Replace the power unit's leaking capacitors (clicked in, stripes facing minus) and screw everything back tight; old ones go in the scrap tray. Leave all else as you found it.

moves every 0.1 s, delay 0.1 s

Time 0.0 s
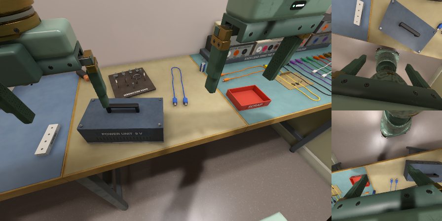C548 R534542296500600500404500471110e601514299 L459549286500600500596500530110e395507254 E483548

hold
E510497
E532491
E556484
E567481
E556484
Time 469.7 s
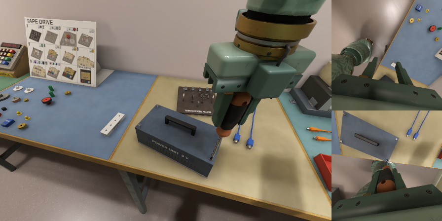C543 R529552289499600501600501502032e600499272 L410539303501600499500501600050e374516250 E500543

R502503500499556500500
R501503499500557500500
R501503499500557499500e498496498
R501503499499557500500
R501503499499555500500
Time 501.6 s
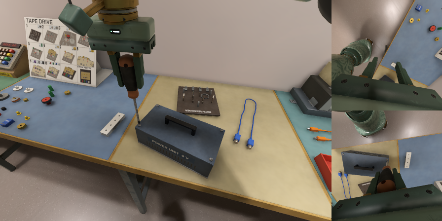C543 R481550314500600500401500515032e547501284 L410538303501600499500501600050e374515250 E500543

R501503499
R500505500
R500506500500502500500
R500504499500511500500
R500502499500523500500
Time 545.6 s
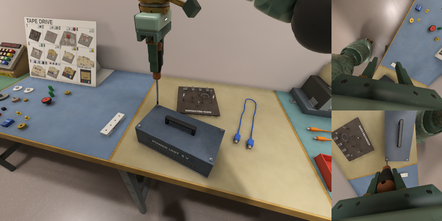C543 R495550338500600501482501402032e547507288 L410539303501600499500501600050e374515250 E500543

R499500500501444499500
R499500501500444500500
R500499500500444500500
R500499500501444500500
R500499500501444500500
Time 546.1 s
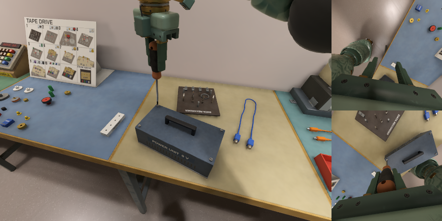C543 R495550338500600500574500432032e546507288 L410539303501600499500501600050e374515250 E500543

R499499499501444499500
R499499499501445499500
R499499499501445500500
R500499499501444500500
R500499499501444500500
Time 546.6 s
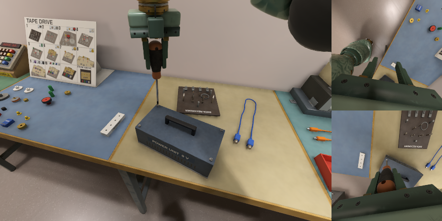C543 R494550338500600501599500516032e546507287 L410539303501600499500501600050e374515250 E500543

R500499499500444499500
R499499498500444499500
R499499498501444500500
R500499498501444500500
R501499499500444500500
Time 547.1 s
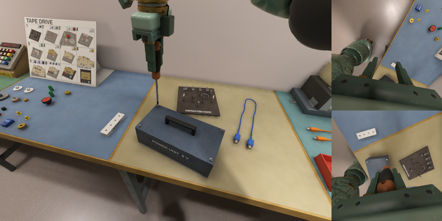C543 R494550338500600501529499596032e546506287 L410539303501600499500501600050e374515250 E500543

R501499499500444499500
R501499499501444499500
R501499498501446500500
R501499498500455500500
R501499499500467500500
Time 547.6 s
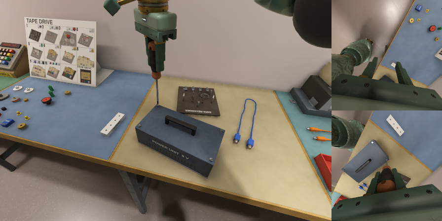C543 R494550337500600501435499576032e546505287 L410539303501600499500501600050e374515250 E500543

R500500500500482500500
hold
R500499499
hold
hold
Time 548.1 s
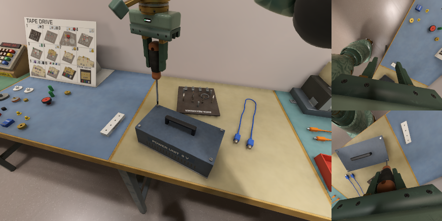C543 R494550337500600500415500553032e546506287 L410539303501600499500501600050e374515250 E500543

hold
R500501499
R500503499
R501505499
R501506500500502500500
R500504500500511500500
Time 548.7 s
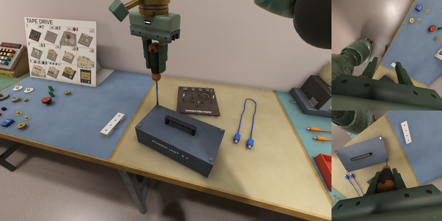C543 R494551337500600500415500553032e547506287 L410539303501600499500501600050e374515250 E500543

R500502499500523500500
R499502500500538500500
R499502500499549500500
R499502501499555500500
R500502500500556500500
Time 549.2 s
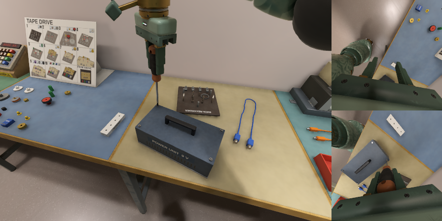C543 R494552337500600500451500587032e547507288 L410539303501600499500501600050e374516250 E500543

R500502500500557500500
R500502501499557501500
R500502501499556500500
R500502501499556500500
R501502500500557500500
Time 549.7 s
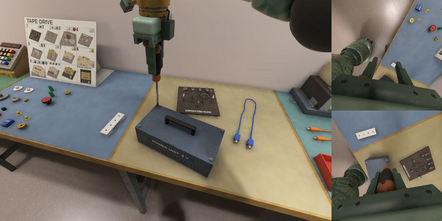C543 R494552338500600500539500592032e546507288 L410539303501600499500501600050e374515250 E500543

R501502500500557501500
R501502500499556501500
R501502501499556500500
R500502500499557500500
R501502500499557500500
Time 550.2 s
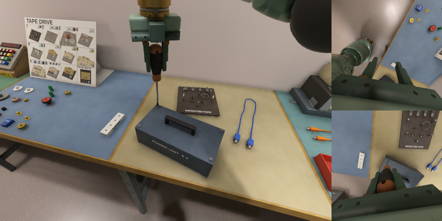C543 R494552338499600500600501507032e546507288 L410539303501600499500501600050e374515250 E500543

R501502499500557500500
R501502499499556500500
R501502499499556500500e503505503
R501502499499557500500
R501502499499557500500
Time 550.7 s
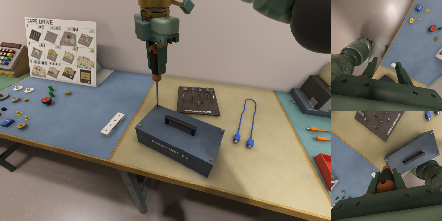C543 R495553338500600501559500419032e547508288 L410539303501600499500501600050e374516250 E500543

R501502499499557501500
R500502499500557500500
R500502499500554500500
R500502499499545500500
R500501500499533501500
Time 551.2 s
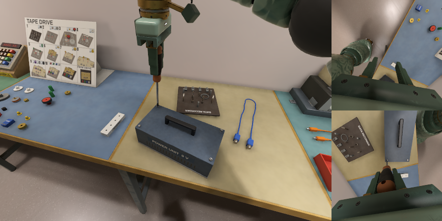C543 R495553338500600501463501407032e548509289 L410539303501600499500501600050e374516250 E500543

R500497500500519500500
R500493499500505500500
R500492499501490500500
R501496499501477500500
R501499500500462500500
